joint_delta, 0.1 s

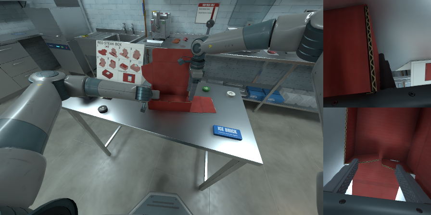R joints 116 20 -124 83 -60 71 -39, 668 -126 86, -2 1 -100, 100 -1 -2, 84. L joints 88 33 -103 115 30 -76 95, 722 118 24, 78 -1 -62, 1 100 0, 10. Torso joints 660. Base. Head 4 45. Camera 129 6 488, 71 5 -70, 8 -100 0

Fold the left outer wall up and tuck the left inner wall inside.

R489496498491503502494499 L468497483498419493533499 T497 B500500500
